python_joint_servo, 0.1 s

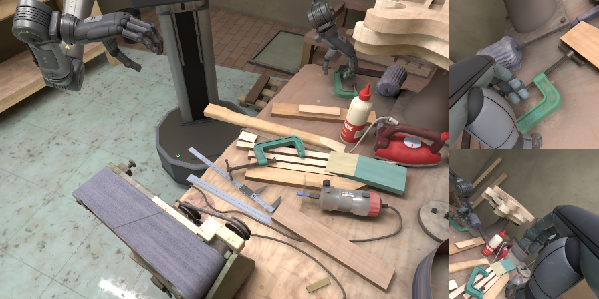R joints 41 25 108 95 -89 -37, 579 -106 1099, 7 55 -83, -5 83 55, 63, tips 18 15 148, 25 96 149, 5 96 149, -15 97 145, -33 98 130. L joints -24 51 129 12 -90 86, 322 575 761, -1 -4 -100, -44 -90 4, 60, tips 18 -17 148, 25 -95 149, 5 -95 149, -15 -96 145, -33 -97 130. Torso joints 721. Camera 1290 10 1495, -66 5 -75, 16 99 -7
right.servo_j([0.711, 0.432, 1.878, 1.658, -1.549, -0.643])
right.gripper.move(0.063)
right.move_thumb(0.018, 0.015, 0.148)
right.move_index(0.025, 0.096, 0.149)
right.move_middle(0.005, 0.096, 0.149)
right.move_ring(-0.015, 0.097, 0.145)
right.move_little(-0.033, 0.098, 0.130)
left.servo_j([-0.420, 0.890, 2.257, 0.218, -1.578, 1.500])
left.gripper.move(0.060)
left.move_thumb(0.018, -0.017, 0.148)
left.move_index(0.025, -0.095, 0.149)
left.move_middle(0.005, -0.095, 0.149)
left.move_ring(-0.015, -0.096, 0.145)
left.move_little(-0.033, -0.097, 0.130)
torso.move(0.721)

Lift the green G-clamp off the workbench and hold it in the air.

right.servo_j([0.714, 0.402, 1.861, 1.628, -1.562, -0.691])
right.gripper.move(0.062)
right.move_thumb(0.018, 0.016, 0.148)
right.move_index(0.025, 0.097, 0.149)
right.move_ring(-0.015, 0.096, 0.145)
left.servo_j([-0.382, 0.802, 2.177, 0.112, -1.607, 1.506])
left.move_index(0.025, -0.094, 0.149)
